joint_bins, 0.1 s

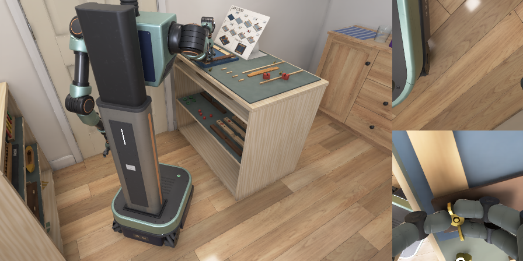R joints 56 -8 51 -4 -107 65, 661 -163 843, 0 0 -100, 51 -86 0, 4, tips 0 -14 129, 12 5 129, -12 10 131. L joints -32 4 66 0 -35 -89, 80 286 368, 0 6 -100, 3 100 6, 126, tips 0 75 145, 12 -74 147, -12 -74 147. Torso joints 618. Base. Camera -848 -499 1480, 75 20 -62, 26 -97 0

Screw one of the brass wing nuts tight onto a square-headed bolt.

129 128 127 128 128 168 0 128 126 129 128 129 129 128 128 128 128 128 128 128 128 128 255 128 128 128 128 128 128 128 128 128 128 128 128 128
